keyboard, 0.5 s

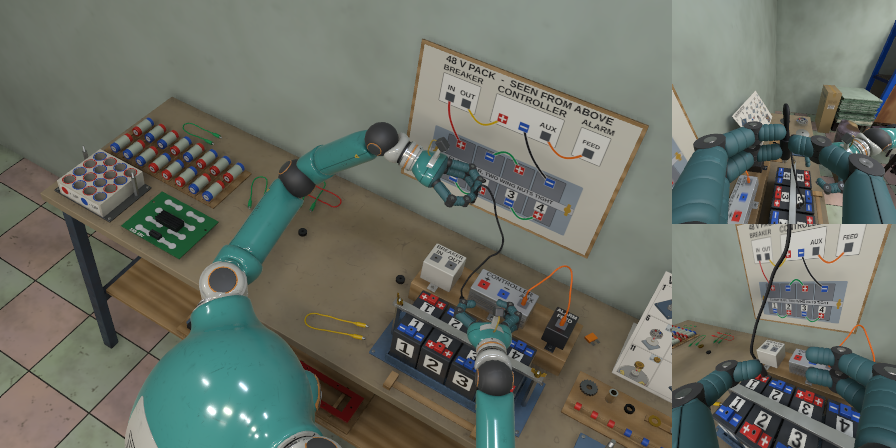R 395 1276 975, 11 24 96, 99 1 -11, 42, tips 0 -30 129, 12 29 130, -12 29 131. L 351 1062 1090, 86 23 -45, -46 0 -89, 3, tips 0 12 129, 12 -6 130, -12 -9 132. Base. Camera 1603, 4 73 68, 100 -5 0

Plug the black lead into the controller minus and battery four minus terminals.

L> x3
